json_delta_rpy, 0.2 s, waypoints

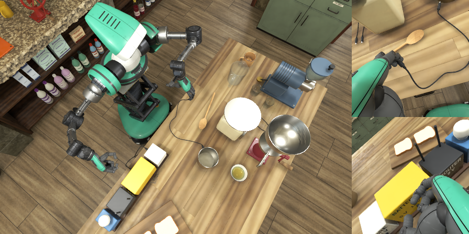R 421 -505 1108, 44 72 -53, 67 -66 -34, 10, tips 17 29 106, 17 65 108, 7 44 74, -10 40 66, -21 39 59. L 430 19 1093, -34 -20 -92, -90 -23 38, 96, tips 15 36 106, 22 -129 107, 3 -130 108, -13 -131 104, -31 -125 83. Base. Camera 771 -479 2203, -22 30 -93, 80 60 1

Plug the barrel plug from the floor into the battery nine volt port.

{"right": {"position": {"x": 0.2, "y": 0.0, "z": -0.1}}, "left": {"position": {"x": 9.3, "y": 9.0, "z": -9.7}, "rotation": {"roll": -3.2, "pitch": 4.2, "yaw": 7.9}, "thumb": {"thumb_x": 0.5, "thumb_y": 0.5, "thumb_z": 0.3}, "index": {"index_x": -22.1, "index_y": 4.5, "index_z": -1.3}, "middle": {"middle_x": 22.0, "middle_y": 1.8, "middle_z": -2.2}, "ring": {"ring_x": -0.1, "ring_y": 0.3, "ring_z": 0.1}, "little": {"little_x": -0.1, "little_y": -0.2, "little_z": 0.7}}, "base": {"forward": 0.0, "left": 0.1, "turn_left": 0.0}}
